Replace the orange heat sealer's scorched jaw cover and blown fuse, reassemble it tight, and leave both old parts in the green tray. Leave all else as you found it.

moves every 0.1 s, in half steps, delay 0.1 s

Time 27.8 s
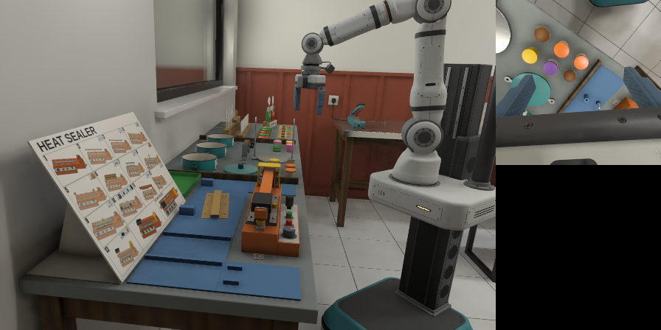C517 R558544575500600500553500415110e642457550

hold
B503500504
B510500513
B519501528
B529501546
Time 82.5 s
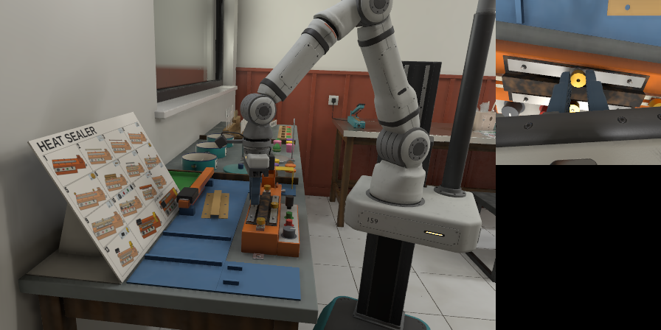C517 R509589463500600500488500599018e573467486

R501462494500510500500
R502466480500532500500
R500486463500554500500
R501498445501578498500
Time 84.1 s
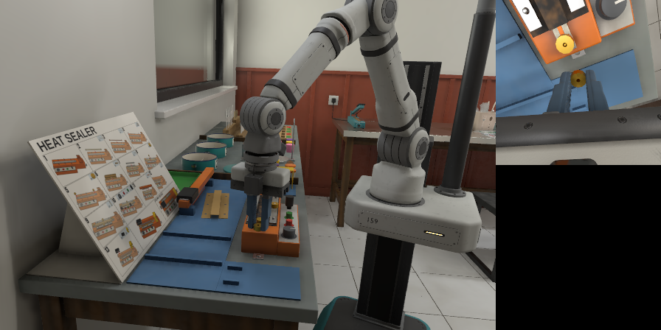C517 R510590419500600500582500443018e569477463

R504548440498594499500
R503542454498574499500
R502536469500548500500
R501530487499524502500
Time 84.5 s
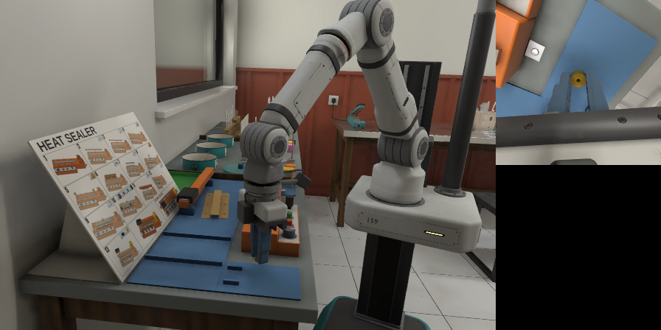C517 R511600408501600500537500407018e565484455

R500522496
R500512500
R500504500500500500500
hold
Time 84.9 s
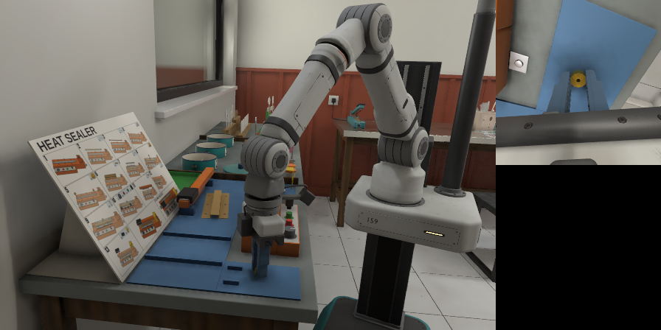C517 R511604406500600500530500405018e564485454

hold
R500500500500500500512
hold
hold
hold
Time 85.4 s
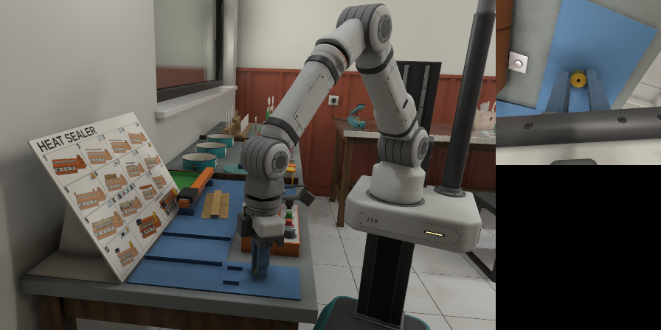C517 R511604406500600500530500405029e564485454

hold
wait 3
R501476503500504500500
R501452510500512500500
R505444528500538500500
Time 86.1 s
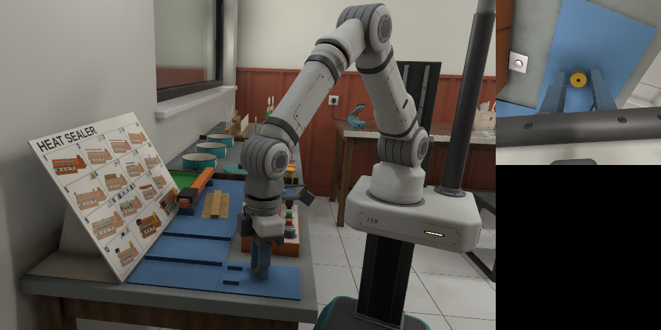C517 R511601407500600500528500404030e566483456

R508450546501566498500
R511452562501588498500
R513450570500602500500
R514458572500608500500
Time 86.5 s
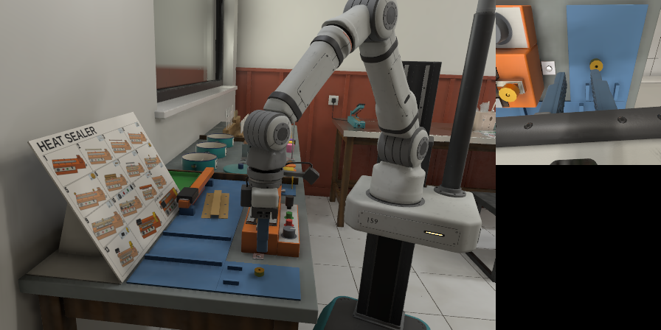C517 R513590417500600500478500402030e572474465

R514470572500608500500
R514486572501608498500
R514494572501608498500
R514500572500610500500
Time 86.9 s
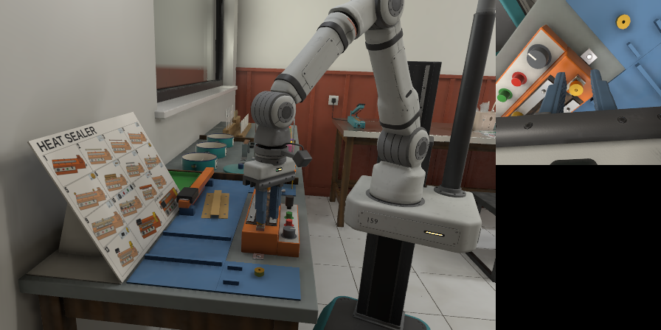C517 R516585432500600500416500446030e577468475

R514500572500610500500
R514500572501608498500
R511500573501608498500
R512500571500606500500
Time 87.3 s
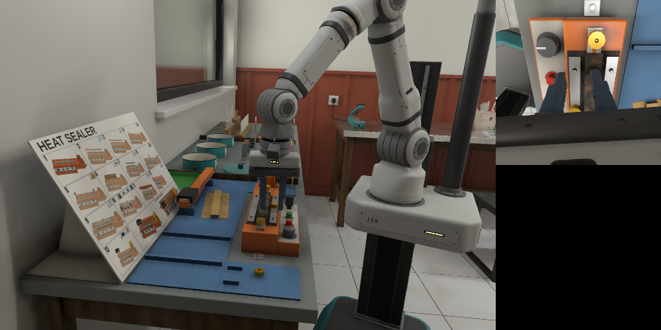C517 R519585447501600500402501522030e581465482

R513500567500600500500
R511500553500580500500
R507500536503556499500
R504500518503528499500
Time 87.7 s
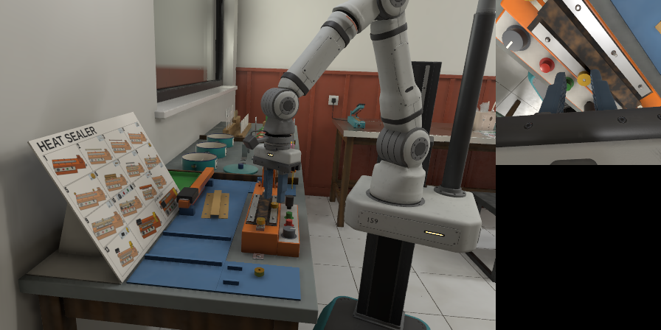C517 R522585460500600499436501576030e584463488

R501500507
R500500500500500500500
hold
R500502500
R500512500
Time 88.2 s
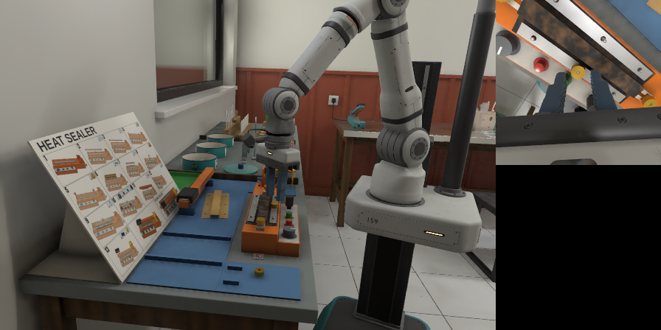C517 R522585461500600500442500581030e584463488

R500522500
R500522500
R500516500
R500508500
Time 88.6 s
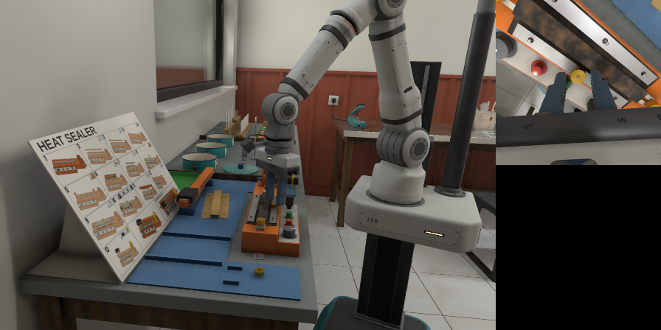C517 R522589461500600500442500581030e581464487

hold
hold
R500500500500500500470
hold
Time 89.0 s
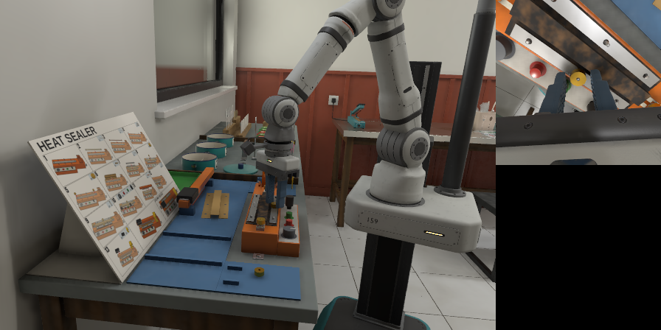C517 R522590461500600500442500581030e581464487

hold
hold
hold
hold
R500498500500454500500
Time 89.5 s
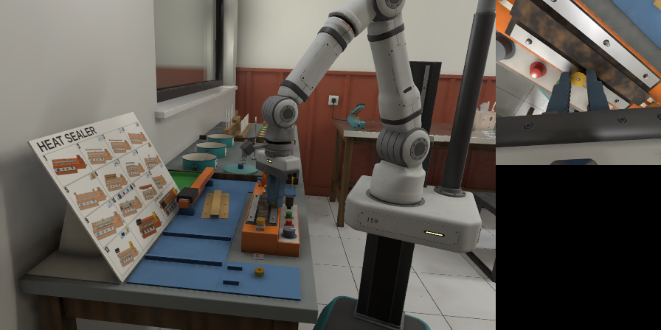C517 R522590461500600500442500581019e581464486

R500498500500408500500
R500498500500386500500
R500498500499384502500
R500498500499384502500
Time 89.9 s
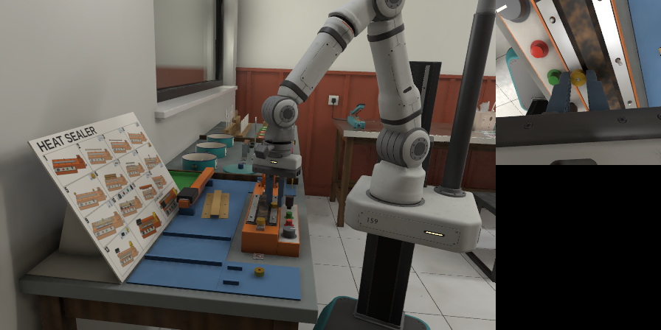C517 R522590461500600500402500521019e581464487

R500498500500384500500
R500498500502384501500
R500498500499384502500
R500498500499386502500
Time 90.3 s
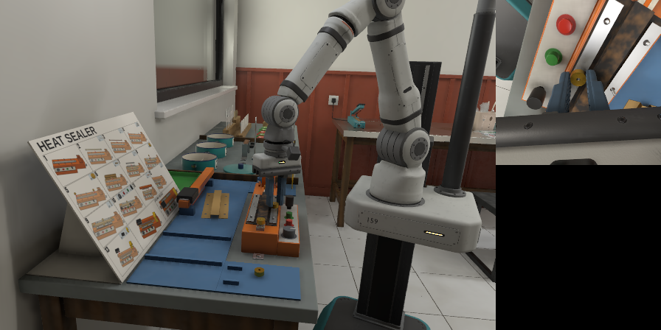C517 R522590461500600500419500442019e581464486

R500498500500386500500
R500500500500384500500
R500500500500384500500
R500500500499384502500
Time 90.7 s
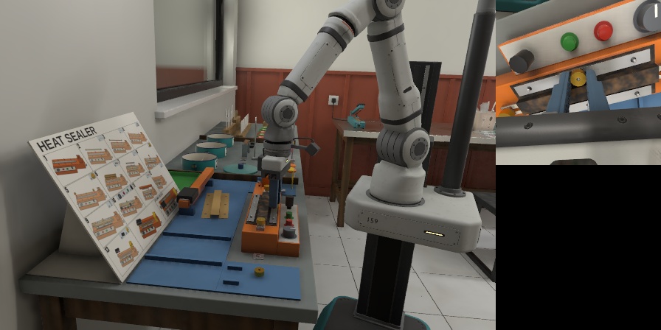C517 R522590461501600500488500401019e581464486

R500500500499384502500
R502500501500384500500
R502500501500384500500
R502500501500384500500
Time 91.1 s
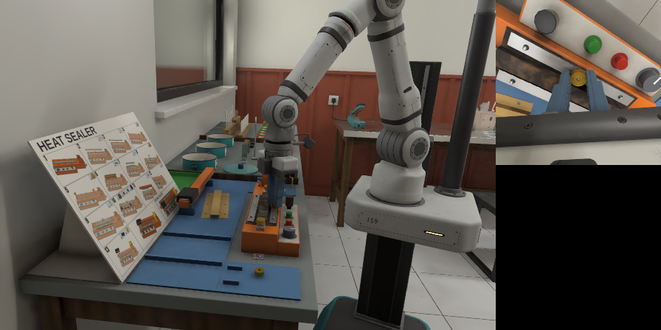C517 R522590461500600500566499425019e581464487

R502500501502384501500
R500500500502384501500
R499500502500384500500
R499500502499384502500
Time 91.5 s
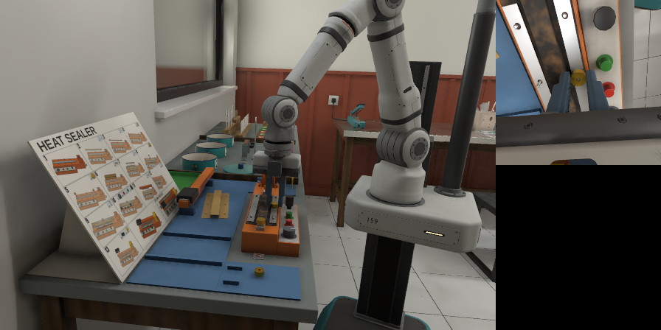C517 R522590461501600500600499498019e581464486

R499500502499386502500
R499500502501386503500
R499500502501384503500
R499500502501384503500
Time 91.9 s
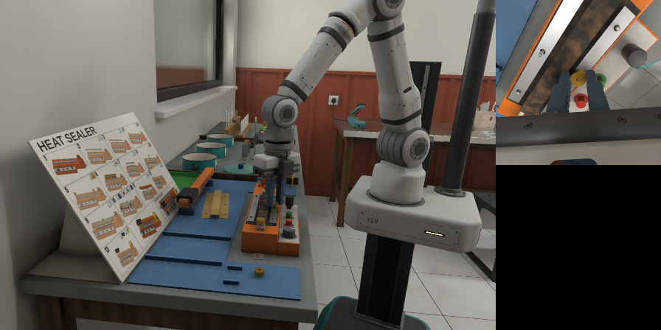C517 R522590461500600500569500573019e581464486

R499500502499384502500
R499500502499384502500
R499500502500392500500
R499500502500430500500
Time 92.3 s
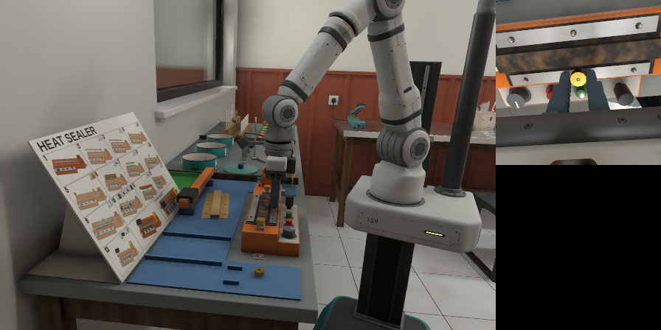C517 R522590461500600500494500600019e581464487

hold
hold
R500500500500500500500
R500500500500500500510
R500500500500500500508
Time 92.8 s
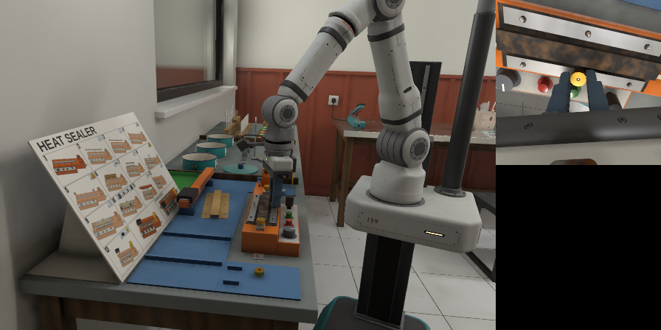C517 R522590461501600500482500598019e581464486

R500500500500510500500
R499500502500548500500
R500500500500588500500
R500500500500610500500
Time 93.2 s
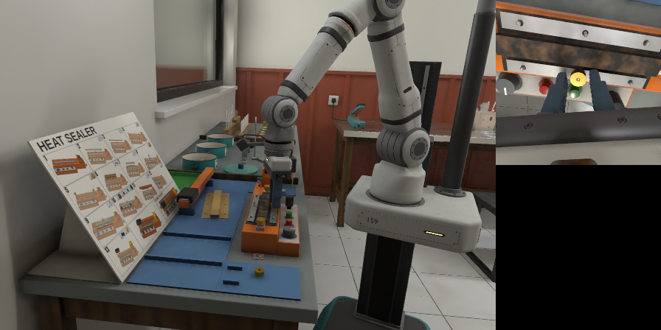C517 R522590461500600500504500600027e581464487

R500500500500614500500
R500498500500616500500
R500498500500616500500
R500500500500616500500
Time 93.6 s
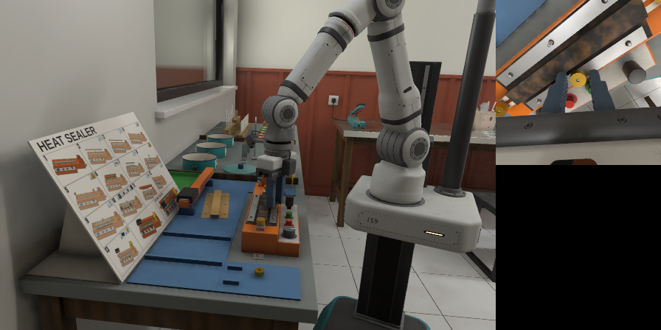C517 R522590461500600500576500565027e581464487

R500500500500616500500
R500500500500616500500
R500500500498614499500
R500500500498614499500
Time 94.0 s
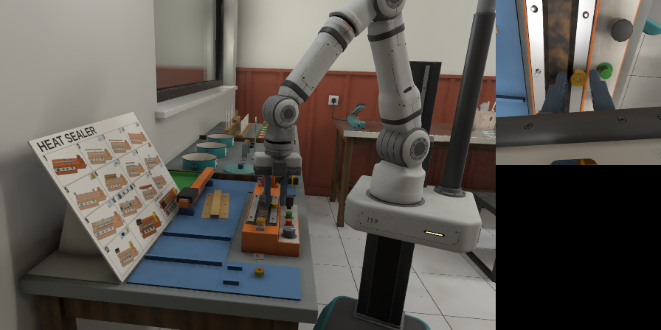C517 R522590461500600500599500487027e581464487

R500500500501616498500
R500500500501616498500
R500500500500616500500
R502500501500616500500
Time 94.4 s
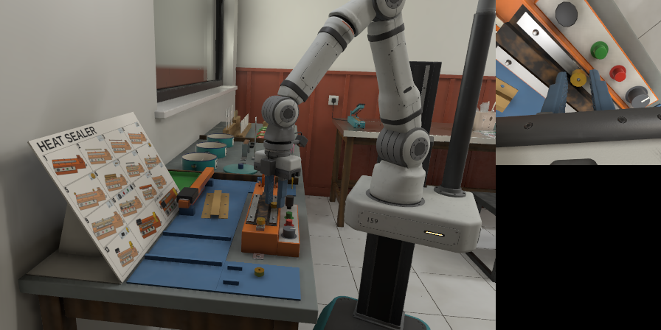C517 R522590461500600500557500418027e581464486

R502498501498616499500
R500500500498616499500
R500500500500616500500
R500500500500614500500
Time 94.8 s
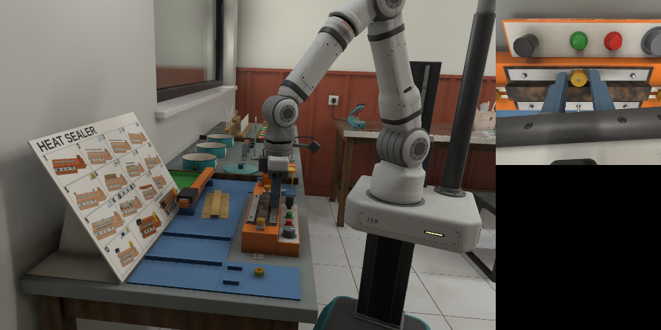C517 R522590461500600500477500403027e581464487

R500498500500614500500
R500498500500616500500
R500500500500616500500
R500500500498616499500
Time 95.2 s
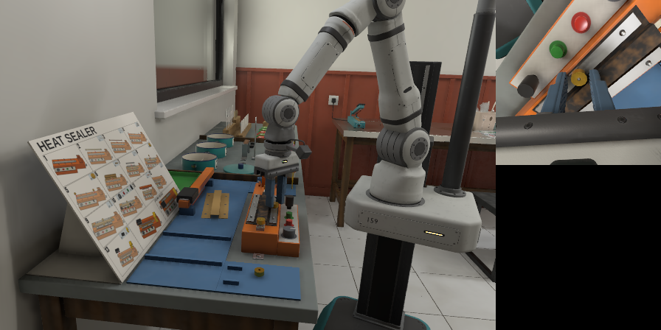C517 R522590461500600500413500451027e581464486

R500500500498616499500
R500500500500616500500
R500500500500608500473
R500500500500568500500
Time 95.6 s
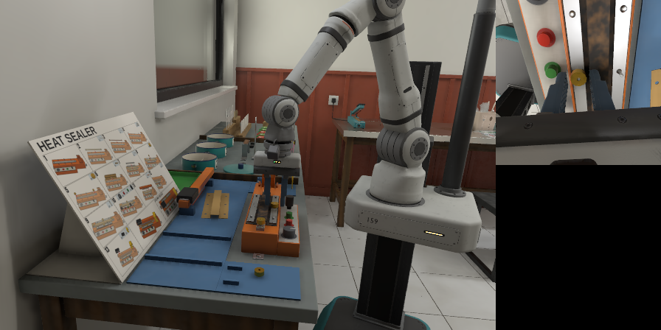C517 R522590461500600500405500532027e581464487

R500500500500518500500
R500500500500458500500
R500500500500412500500
R500500500500390500500
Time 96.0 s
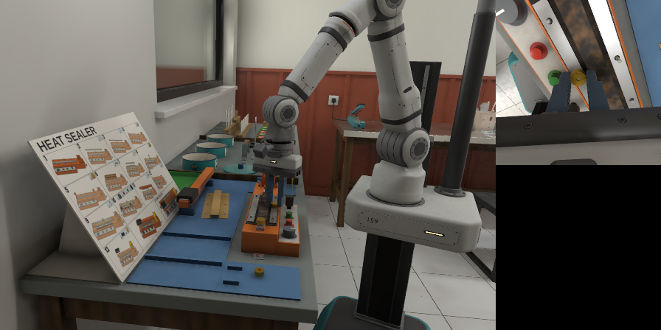C517 R522590461500600500405500531019e581464487

R500500500500384500500
R500500500500384500500
R500500500500384500500
R500500500500384500500
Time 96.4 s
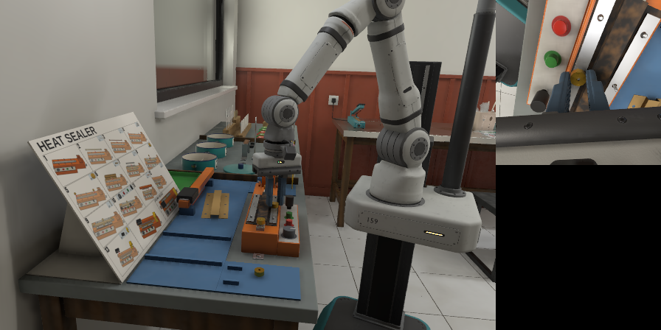C517 R522590461501600500413500451019e581464487

R500500500499384502500
R500500500499384502500
R502500501499384502500
R502500501500384500500
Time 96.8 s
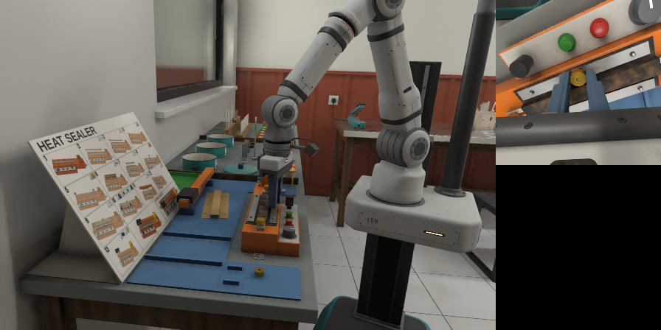C517 R522590461500600500478500402019e581464487

R502500501500386500500
R502500501500386500500
R502500501500384500500
R502500501500384500500
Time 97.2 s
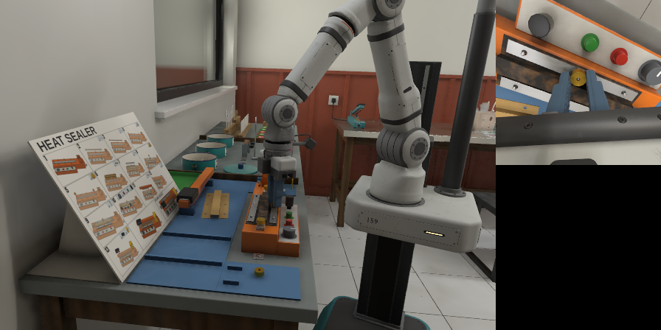C517 R522590461500600500557499418019e581464487

R501500503499384502500
R501500503499384502500
R501500503502384501500
R501500503502384501500
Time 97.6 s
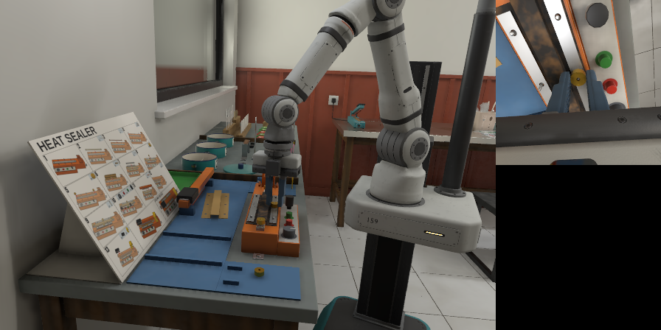C517 R522590461501600499599499488019e581464487

R501500503501384503500
R499500502501384503500
R499500502501384503500
R499500502502384501500
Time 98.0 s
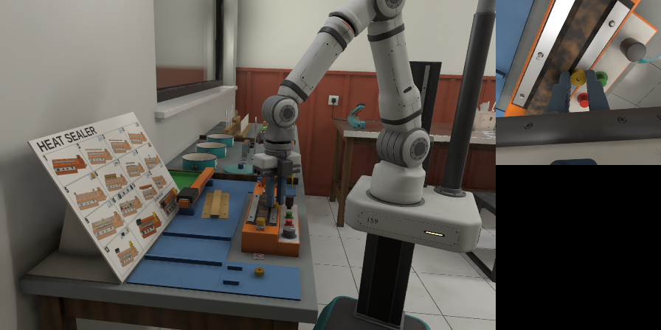C517 R522590461500600500576500565019e581464486

R499500502500384500500
R499500502499386502500
R499500502499392502500
R499500502499430502500
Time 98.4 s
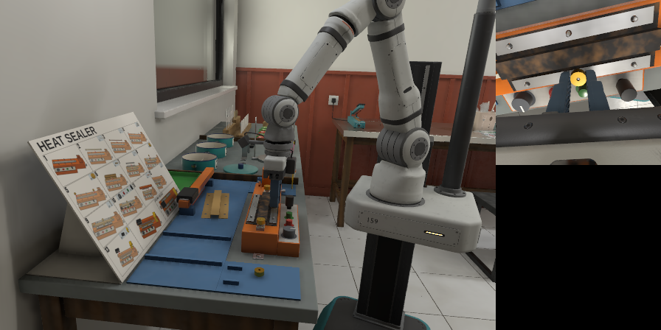C517 R522590461500600500503500600019e581464487

R499500502500472500500
hold
hold
R499500502500502500510
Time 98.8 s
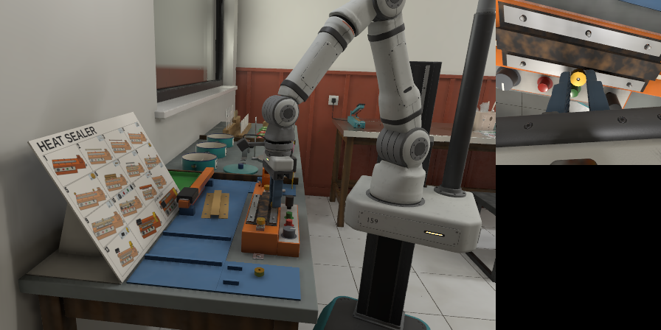C517 R522590461500600500481500598019e581464487

R499500502500510500508
R499500502500548500500
R500500500500590500500
R501500498500610500500
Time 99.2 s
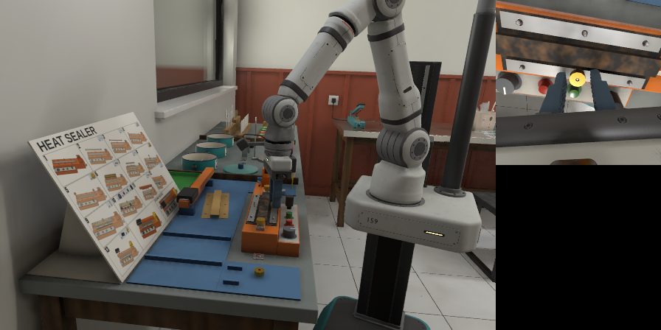C517 R522590461500600500504500600027e581464487

R500500500500614500500
R500500500500616500500
R500500500500616500500
R500500500500616500500
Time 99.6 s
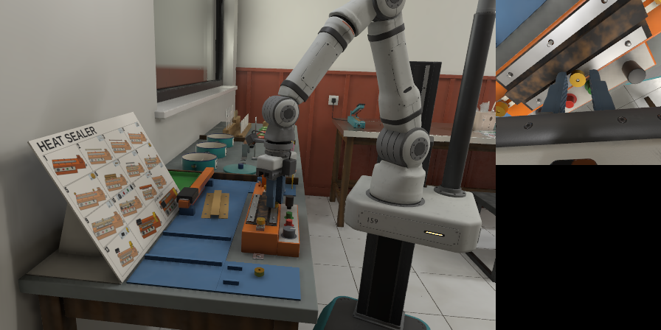C517 R522590461500600500576500565027e581464487

R500500500498616499500
R500500500498616499500
R500498500501616498500
R500498500501616498500
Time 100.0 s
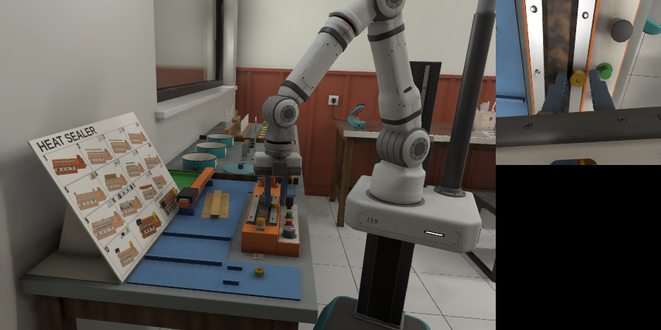C517 R522590461500600500599500487027e581464487

R500500500500616500500
R500500500500616500500
R500500500500614500500
R500500500498614499500
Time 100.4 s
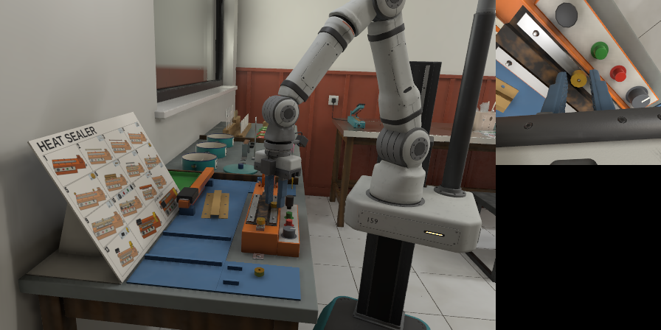C517 R522590461500600500557500418027e581464486

R500500500498616499500
R500500500500616500500
R500500500500616500500
R500500500500616500500
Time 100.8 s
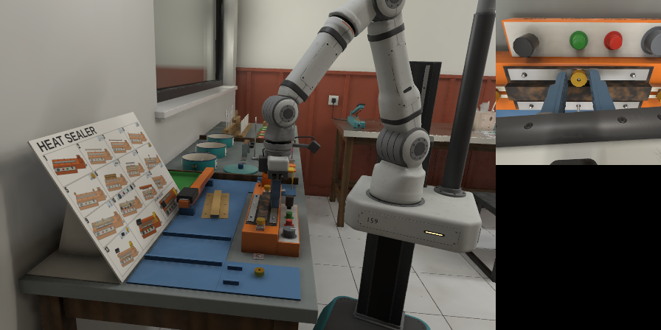C517 R522590461500600500477500403027e581464486

R500498500498616499500
R500500500498616499500
R500500500500616500500
R500500500501614498500
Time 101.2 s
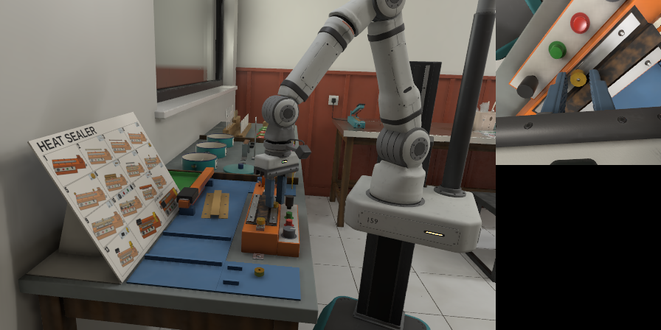C517 R522590461500600499412500452027e581464487

R500500500500606500473
R500500500500568500500
R500498500500520500500
R500498500500460500500
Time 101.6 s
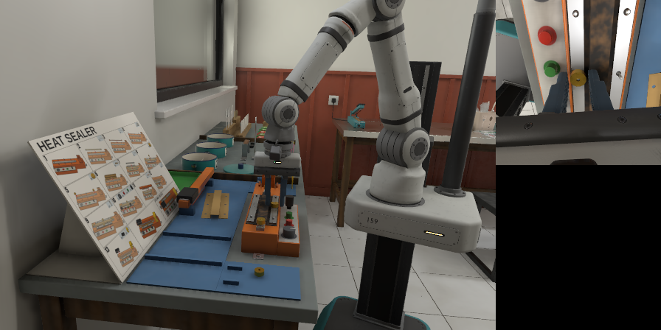C517 R522590461500600500401500510019e581464486

R500498500500412500500
R500498500500388500500
R500500500500384500500
R500500500500384500500
